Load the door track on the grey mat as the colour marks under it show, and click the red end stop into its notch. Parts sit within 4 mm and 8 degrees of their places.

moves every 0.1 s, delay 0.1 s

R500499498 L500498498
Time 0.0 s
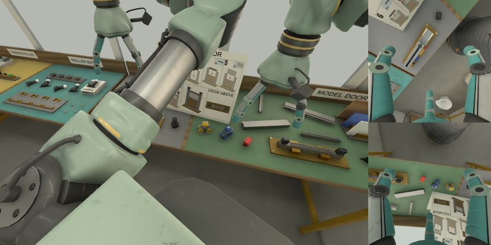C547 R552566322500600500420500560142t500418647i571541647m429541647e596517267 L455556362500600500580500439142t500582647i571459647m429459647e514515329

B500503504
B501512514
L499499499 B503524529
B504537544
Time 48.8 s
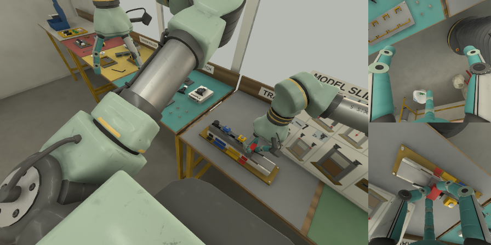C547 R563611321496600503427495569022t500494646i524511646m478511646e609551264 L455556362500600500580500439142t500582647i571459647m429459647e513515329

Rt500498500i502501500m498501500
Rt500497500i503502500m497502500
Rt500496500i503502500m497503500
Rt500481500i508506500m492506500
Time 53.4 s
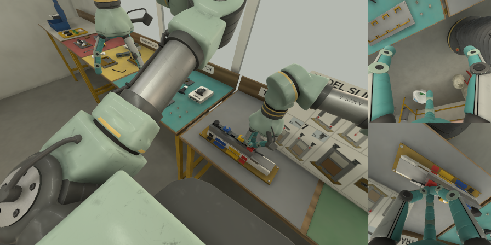C547 R561608324500600501427500569000t500495646i505504646m495504646e605547269 L456556362500600500580500439142t500582647i571459647m429459647e514516330

R500487498t500505495i488493490m511493490
R500471498t500476502i517510501m483509501
R497453495t500456501i538522501m462522501
R493443491t500460502i539523502m461523502
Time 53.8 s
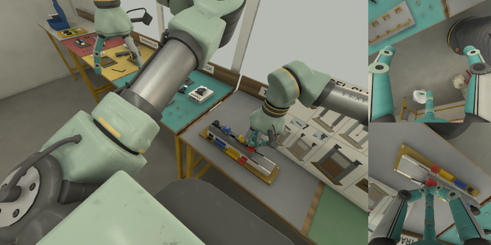C547 R561605323500600499427500569000t500491646i507503645m493503645e605545268 L455556362500600499579500439142t500582647i571459647m429459647e513516328

R485445483t500472499
R479452477
R478465476
R482476481
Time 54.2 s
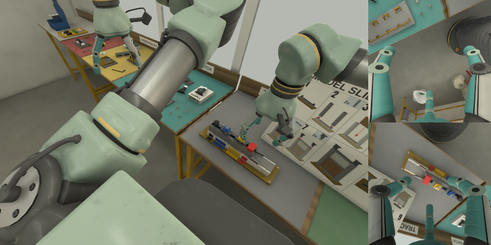C547 R556585318500600500427500569087t500448647i544526647m455526647e604530266 L455556362500600500580500439142t500582647i571459647m429459647e513515329

R490487488
hold
hold
hold
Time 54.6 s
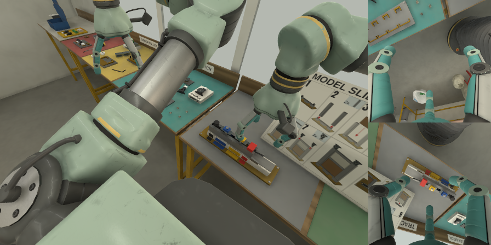C547 R552581314500600500427500569089t500447647i545526647m454526647e603528266 L455556362500600500580500439142t500582647i571459647m429459647e513515329

hold
hold
hold
hold
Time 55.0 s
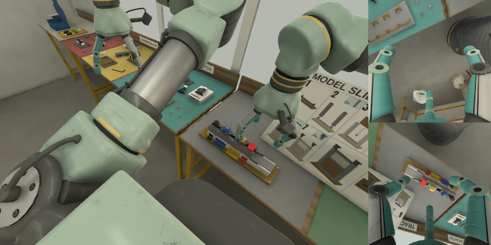C547 R552581314500600500427500569089t500447647i545526647m454526647e603528266 L455556362500600500580500439142t500582647i571459647m429459647e513515329

hold
hold
hold
hold
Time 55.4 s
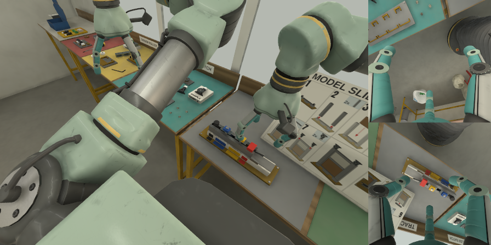C547 R552581314500600500427500569089t500447647i545526647m454526647e603529266 L455556362500600500580500439142t500582647i571459647m429459647e513515329

done
